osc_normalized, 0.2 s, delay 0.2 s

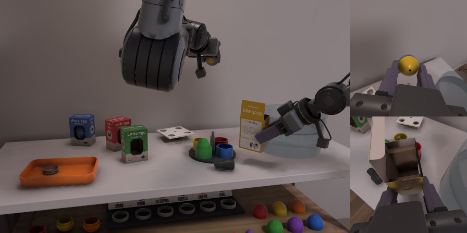R 267 -31 95, 64 48 -60, 67 -73 13, 48. L 491 60 295, 77 -53 -36, -57 -82 0, 38. Base. Camera -522 402 371, 95 -21 -25, -21 -98 0

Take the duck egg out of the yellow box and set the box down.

[-0.021, -0.003, -0.097, 0.010, 0.029, -0.020, 0.07, 0.000, 0.000, 0.000, 0.000, 0.000, 0.000, 0.25, 0.000, 0.000, 0.000]
